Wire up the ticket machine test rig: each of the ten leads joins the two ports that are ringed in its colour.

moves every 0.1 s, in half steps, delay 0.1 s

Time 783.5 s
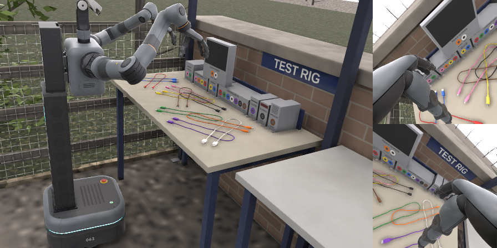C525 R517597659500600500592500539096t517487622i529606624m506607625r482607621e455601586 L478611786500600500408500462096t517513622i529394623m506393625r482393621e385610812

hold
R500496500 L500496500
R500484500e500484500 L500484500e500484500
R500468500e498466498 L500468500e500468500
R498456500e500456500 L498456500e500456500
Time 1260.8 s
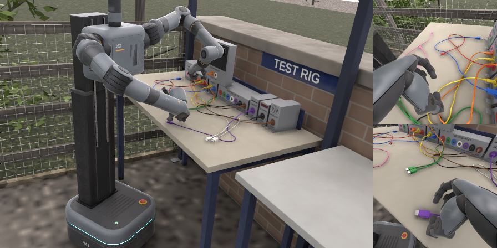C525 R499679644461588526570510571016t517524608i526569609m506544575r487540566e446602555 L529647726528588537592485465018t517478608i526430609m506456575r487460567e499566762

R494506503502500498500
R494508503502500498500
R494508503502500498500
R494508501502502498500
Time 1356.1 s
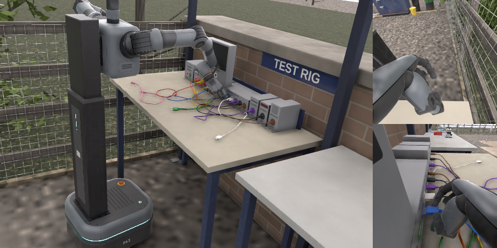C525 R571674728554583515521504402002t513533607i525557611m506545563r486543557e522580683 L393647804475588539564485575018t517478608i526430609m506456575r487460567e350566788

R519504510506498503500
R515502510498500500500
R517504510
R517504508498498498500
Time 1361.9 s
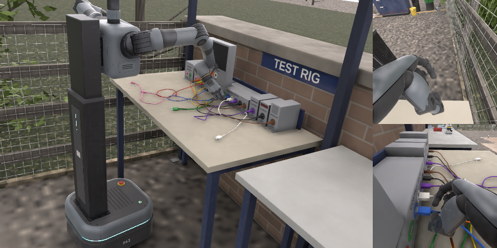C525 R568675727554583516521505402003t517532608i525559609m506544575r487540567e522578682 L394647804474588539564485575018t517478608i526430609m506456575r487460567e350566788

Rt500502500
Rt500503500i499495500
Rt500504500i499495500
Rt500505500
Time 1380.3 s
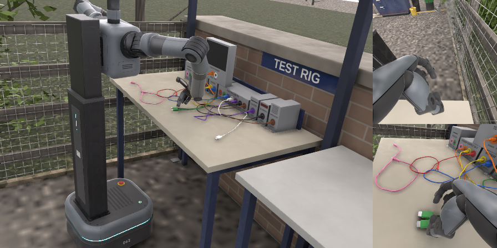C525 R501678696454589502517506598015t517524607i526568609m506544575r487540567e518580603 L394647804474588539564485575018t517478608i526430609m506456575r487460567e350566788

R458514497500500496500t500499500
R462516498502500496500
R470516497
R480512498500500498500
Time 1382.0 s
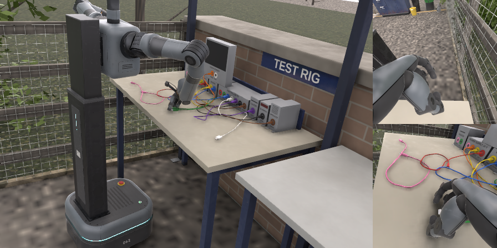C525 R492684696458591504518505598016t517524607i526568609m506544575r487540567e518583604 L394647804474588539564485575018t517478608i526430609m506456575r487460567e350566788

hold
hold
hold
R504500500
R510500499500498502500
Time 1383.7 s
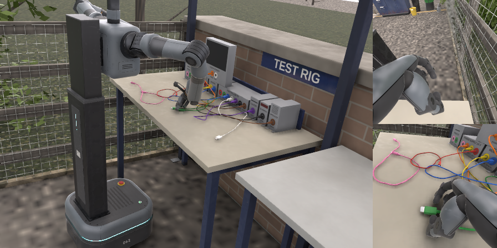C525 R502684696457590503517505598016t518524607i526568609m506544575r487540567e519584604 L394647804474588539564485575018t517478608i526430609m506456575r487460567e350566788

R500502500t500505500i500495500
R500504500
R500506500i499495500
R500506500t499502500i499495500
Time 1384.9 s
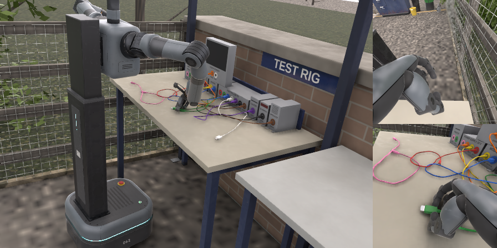C525 R502685696457590503518505598003t518531607i525558609m506544572r487540564e519584604 L394647804474588539564485575018t517478608i526430609m506456575r487460567e350566788

R498476500t503519491i499482488m500500497r500500497
R498474500t503514494i499486492m500500497r500500497
R500474500t503510496i499490494m500500497r500500497
R500478500t502509496m500500497
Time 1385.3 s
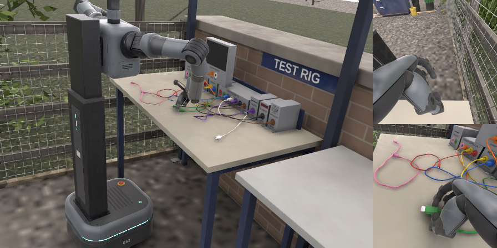C525 R502680696457590503517505598003t516531607i525558609m506544569r487540561e518580603 L394647804474588539564485575018t517478608i526430609m506456575r487460567e350566788

R500484500i499490494m500500497r500501497
R500490500m500500497
R500494500
Rt503509496m500501498r500501499
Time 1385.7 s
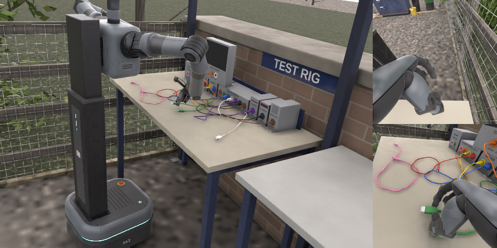C525 R502677696457590503517505598003t516531607i525558609m506544565r487541557e517578602 L394647804474588539564485575018t517478608i526430609m506456575r487460567e350566788

hold
hold
hold
hold
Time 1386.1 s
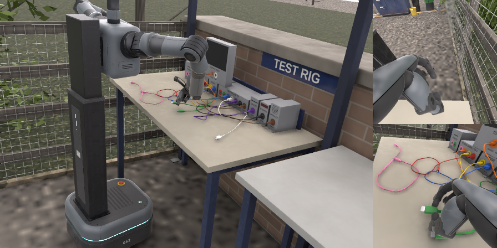C525 R502677696457590503517505598004t516531607i525558609m506545563r487542557e517578602 L394647804474588539564485575018t517478608i526430609m506456575r487460567e350566788

hold
R498482500
R496464498500496500500
R498450500500480500500
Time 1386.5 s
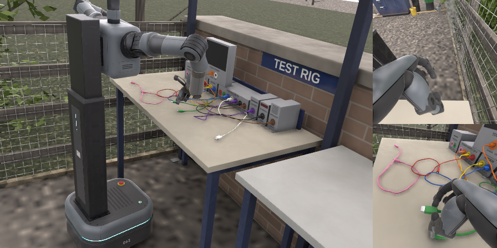C525 R502673696457590503516505599004t516531607i525558609m506545563r487542557e516576601 L394647804474588539564485575018t517478608i526430609m506456575r487460567e350566788

R500444504500464500500t502511495i499489493r500501500
R505450509500452502500t502513494i499487492
R511462513500444502500t503516493i499485491
R512470515500442502500t504518491i499483489
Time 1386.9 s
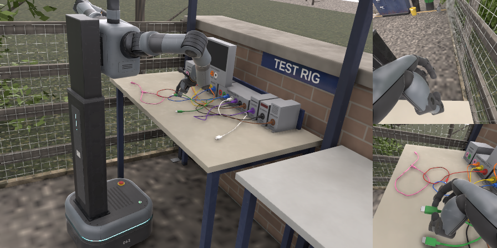C525 R503662697458590488482505598004t516531607i525558609m506545563r486543557e518574606 L394647804474588539564485575018t517478608i526430609m506456575r487460567e350566788

R514474516500442502500t504520490i498481487
R514480516500442502500t504522488i498480485
R514482518500442502500
R516484518498442502500
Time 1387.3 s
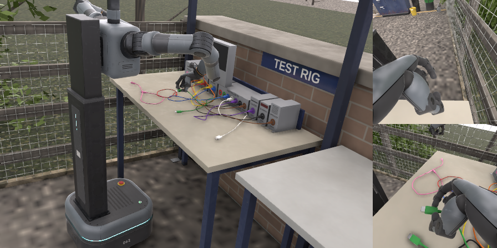C525 R506658700466590471442504581003t515532607i525557609m506545563r486543557e526577619 L394647804474588539564485575018t517478608i526430609m506456575r487460567e350566788

R518488518498442500500e527506583
R520490518500442500500e521502583
R520490518498442500500
R518494518498442500500
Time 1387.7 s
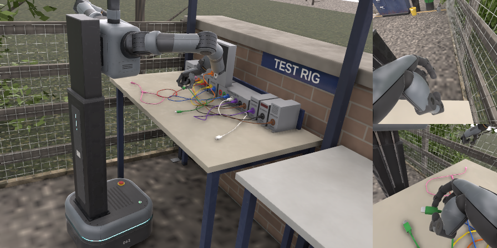C525 R511655703479589460415504553003t515532607i525557609m506545563r486543557e530578633 L394647804474588539564485575018t517478608i526430609m506456575r487460567e350566788

R520494518498442500500
R522496519498442500500
R522498521500442500500
R522500521498442500500
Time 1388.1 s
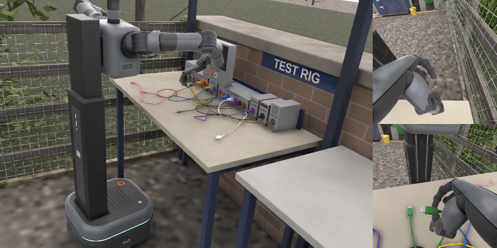C525 R517654708501589454400504505003t515532607i525557609m506545563r486543557e531580654 L394647804474588539564485575018t517478608i526430609m506456575r487460567e350566788

R524500519498444500500
R526502519498444500500
R526504519498442498500
R528504519500442498500
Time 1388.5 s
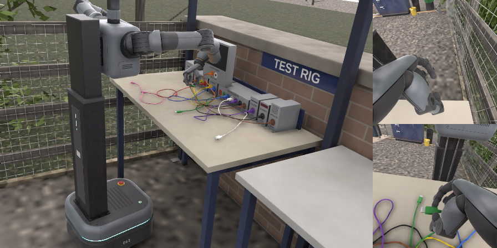C525 R523655712521588457408504462003t514532607i525557609m506545563r486543557e529580667 L394647804474588539564485575018t517478608i526430609m506456575r487460567e350566788

R528506519500442500500
R530508519498442498500e484488540
R530510517498442498500e484486536
R532512520500442498500t507521488e485482531
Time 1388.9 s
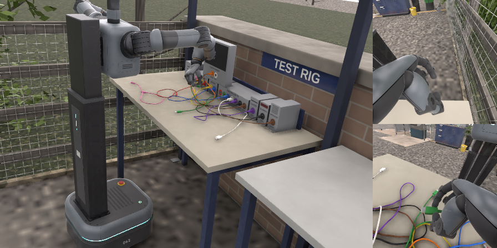C525 R529656716536588468429504430003t514532607i525557609m506545563r486543557e526579674 L394647804474588539564485575018t517478608i526430609m506456575r487460567e350566788

R534514520500442498500e487486523
R536516520500444500500
R538520520500444500500
R542524523500444498500
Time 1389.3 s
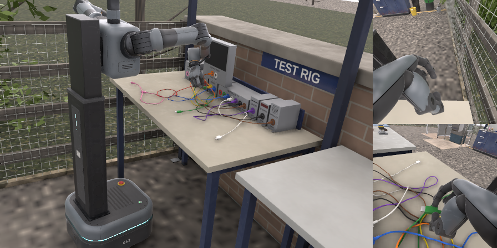C525 R539660722547587489471503404003t516532607i525558609m506545563r486543557e523576680 L394647804474588539564485575018t517478608i526430609m506456575r487460567e350566788

R546528525500446498500
R551534528500448498500
R555540528500452498500
R553542526500468498500
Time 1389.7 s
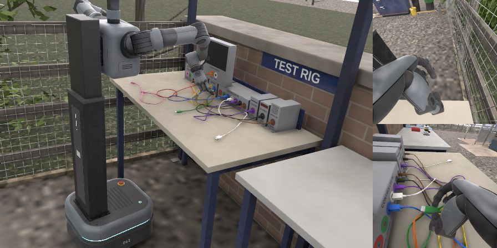C525 R550668729549587507510503401003t516532607i525558609m506545563r486543557e522576682 L394647804474588539564485575018t517478608i526430609m506456575r487460567e350566788

R548542525502482500500
R534534520
R525524513t505523488i498478485
R511512505t505521489i499479486
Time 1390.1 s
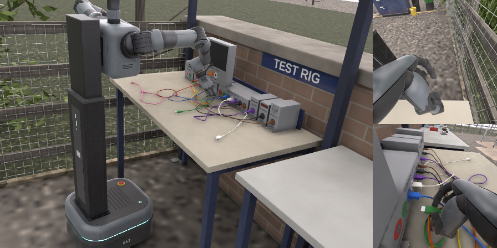C525 R558675734548587512518503402003t516532608i525557609m506545563r486543557e521583685 L394647804474588539564485575018t517478608i526430609m506456575r487460567e350566788

Rt504517491i499483489m500500499r500500499
Rt504514494i499486492m500501498r500501498
Rt503512495i499487493m500500499r500500499
hold
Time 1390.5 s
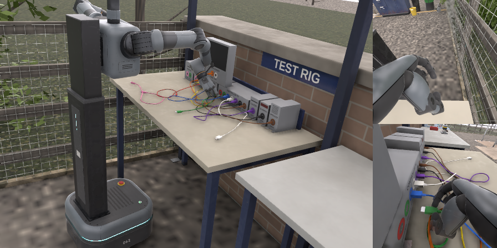C525 R559675734548587512518503402004t515531608i525557610m506546562r486543555e521583685 L394647804474588539564485575018t517478608i526430609m506456575r487460567e350566788

Rm500500501r500500501
hold
hold
hold
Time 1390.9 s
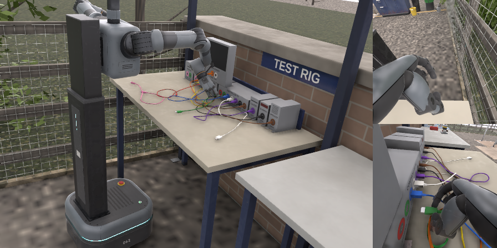C525 R559676734548587512518503402004t515531608i525557610m506546563r486543556e521583685 L394647804474588539564485575018t517478608i526430609m506456575r487460567e350566788

R510500503500500498500
R517500506500502496500
R517502508502504496500
R517502508
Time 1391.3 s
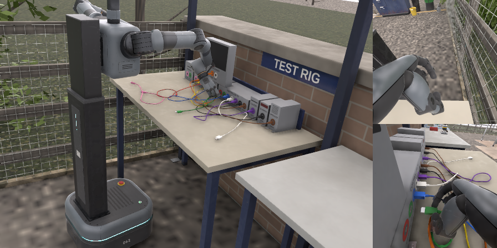C525 R561676735550586512517504401004t515531608i525557610m506546563r486543556e520585686 L394647804474588539564485575018t517478608i526430609m506456575r487460567e350566788

R515500506500502498500t504512495i499489493
R513500505
R512502503
R508504503
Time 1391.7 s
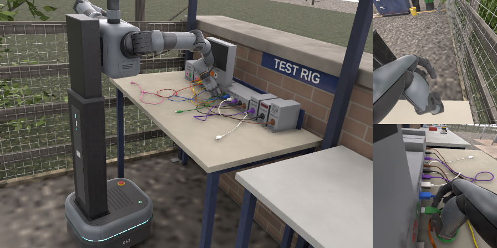C525 R565676736551585511516504401004t515531608i525557610m506546563r486543556e519586687 L394647804474588539564485575018t517478608i526430609m506456575r487460567e350566788

R508504501
R506504501
R504502500
R504500500
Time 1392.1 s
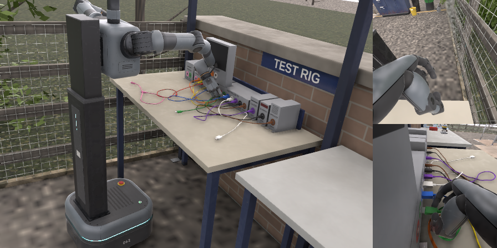C525 R565677736551585511516504401004t515531608i525557610m506546563r486543556e519587688 L394647804474588539564485575018t517478608i526430609m506456575r487460567e350566788

R504496502t504514494i499487492
R502494504t504515493i499485491
R501492506t505517492i499484489
R501492506502500500500t505519491i499482488
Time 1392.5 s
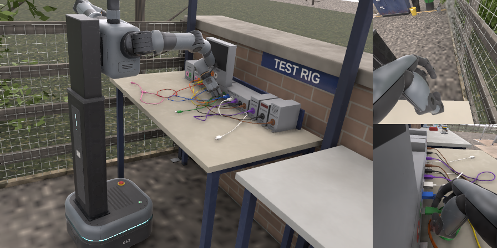C525 R565676737551585511516504401004t515531608i525557610m506546563r486543556e519587688 L394647804474588539564485575018t517478608i526430609m506456575r487460567e350566788

R504494502504500500500t505521489i498480486
R506498501508500503500t506522489
R506502499508500505500i498480485
R506504501508500505500
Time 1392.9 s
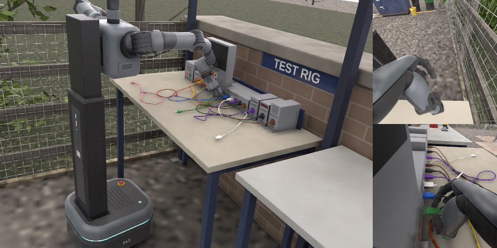C525 R566675737549586515516508402003t513532608i525557610m506546563r486544556e520586686 L394647804474588539564485575018t517478608i526430609m506456575r487460567e350566788

R506506501498500500500
R506508503489500493500
R506506505485500492500
R505502507489500493500
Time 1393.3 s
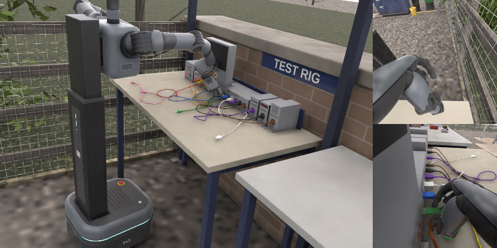C525 R566676737552585510516502401003t513532608i525557610m506546563r486544556e518588689 L394647804475588539564485575018t517478608i526430609m506456575r487460567e350566788

R508498505498500498500
R510498505508500505500
R510498505
R508498505504500500500
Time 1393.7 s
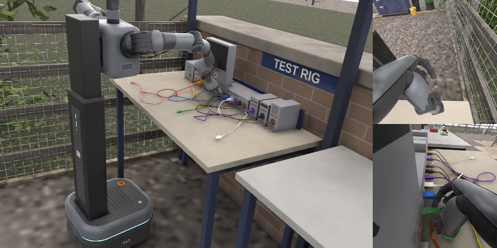C525 R566676737551585511516503401003t512532608i525557610m506546563r486544556e519588688 L394647804475588539564485575018t517478608i526430609m506456575r487460567e350566788

hold
hold
R508500503
R506500503
